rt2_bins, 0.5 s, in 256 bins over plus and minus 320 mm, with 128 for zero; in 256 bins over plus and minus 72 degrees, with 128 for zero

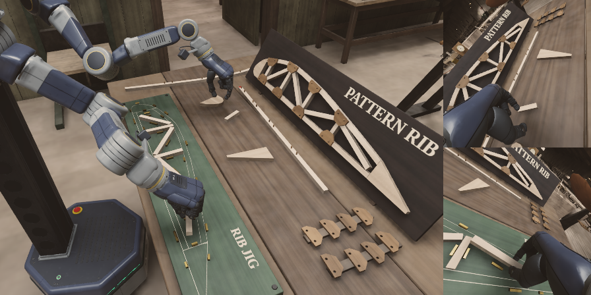R 507 -487 57, 0 0 -100, 100 -3 0, 3, tips 15 33 124, 16 57 126, 7 45 63, -10 43 56, -22 41 51. L 641 -2 87, -1 1 -100, -88 47 1, 16, tips 15 -25 124, 15 -68 125, 7 -43 74, -10 -40 66, -21 -39 60. Base. Camera 532 -1007 659, 8 78 -62, 99 -12 -2

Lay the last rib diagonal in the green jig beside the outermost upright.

0 128 128 128 128 128 128 255 128 128 128 128 128 128 128 128 128 128 128 128 128 128 128 147 130 129 128 128 99 211 128 128 128 128 128 128 128 128 128 128 128 128 128 128 128 128 128 128
